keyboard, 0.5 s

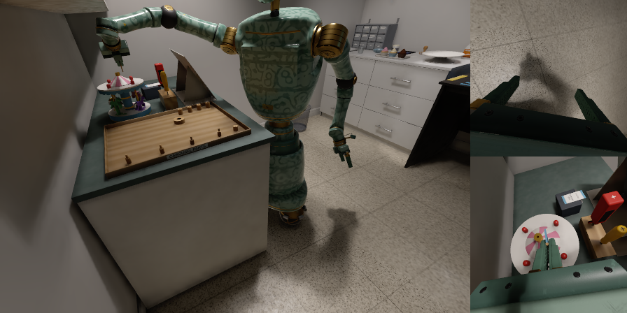R -567 165 1114, -30 70 65, 90 -1 43, 4. L 622 791 1060, 34 89 -32, -10 -30 -95, 110. Base. Camera 1233, -4 55 83, 100 6 0

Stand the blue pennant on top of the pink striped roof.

R> a33 r6 w17
